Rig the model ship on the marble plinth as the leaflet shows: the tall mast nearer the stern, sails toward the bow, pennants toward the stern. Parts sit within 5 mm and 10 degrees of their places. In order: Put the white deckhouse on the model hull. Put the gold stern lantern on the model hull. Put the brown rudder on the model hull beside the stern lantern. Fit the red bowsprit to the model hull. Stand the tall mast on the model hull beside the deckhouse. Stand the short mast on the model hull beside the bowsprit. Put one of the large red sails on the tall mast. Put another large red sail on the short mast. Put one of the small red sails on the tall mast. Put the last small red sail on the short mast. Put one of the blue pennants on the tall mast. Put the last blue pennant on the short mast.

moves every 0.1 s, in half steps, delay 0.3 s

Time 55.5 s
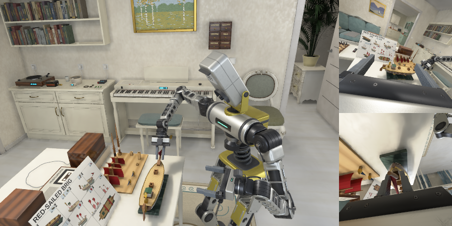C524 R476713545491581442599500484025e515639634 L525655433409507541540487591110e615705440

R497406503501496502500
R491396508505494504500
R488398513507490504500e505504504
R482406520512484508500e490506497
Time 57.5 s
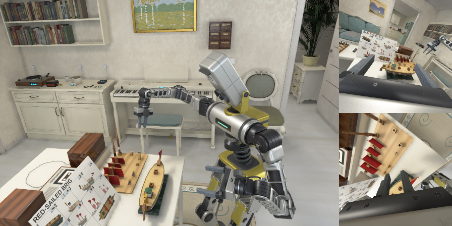C524 R446672576482597485574524563028e509636631 L525655433409507541540487591110e615705440

R433524543519476514500
R437522536521474514500
R441520531520474516500
R447520526520472516500
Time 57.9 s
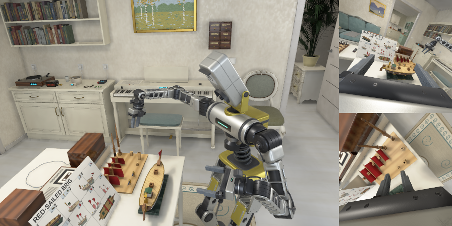C524 R432677586474596494559520578028e506637629 L525655434409507541540487591110e615705440

R452520523520472516500
R452522521522472517500
R450524521520474516500e489500495
R451530519519476514500e488500492
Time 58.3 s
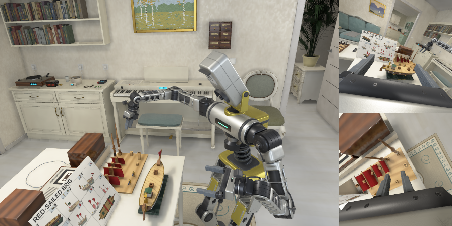C524 R422681591465594501541514590028e503637627 L525655434409507541540487591110e615705440

R451538517517478513500e486504490
R461538514512484510500e486506492
R474532509507492506500e488504492
R487518502
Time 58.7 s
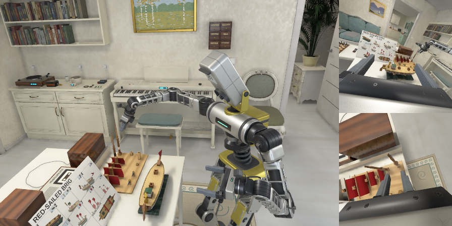C524 R409688596453588508520502598028e500638624 L525655434409507541540487591110e615704441

R496506501
R500502500500500500500
hold
hold
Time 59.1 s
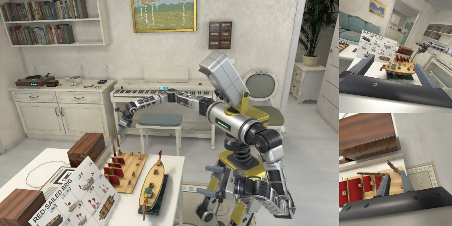C524 R406693597451587508516499599028e499639623 L525655434409507541540487591110e615705440

hold
R491512502
R482526503
R480534503498500499500
R482532503
R485526502
